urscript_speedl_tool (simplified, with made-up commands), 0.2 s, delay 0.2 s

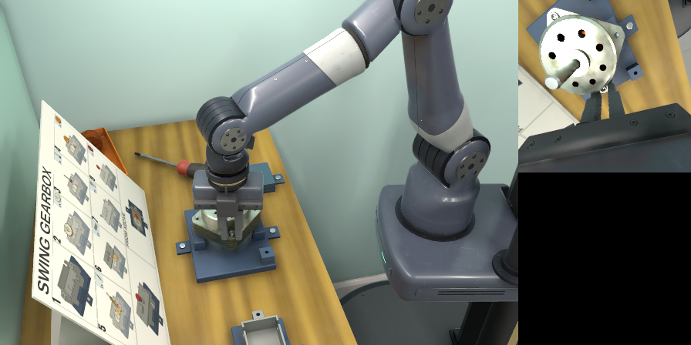R -57 707 702, 0 100 1, 100 0 -3, 14. Base. Camera 791, -1 63 77, 100 1 0

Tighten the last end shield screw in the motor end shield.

speedl(in_tool([-0.001, 0.005, -0.001, -0.02, -0.05, -1.50]), a=5)
rq_move(240)
set_base([0.000, 0.000, 0.00])
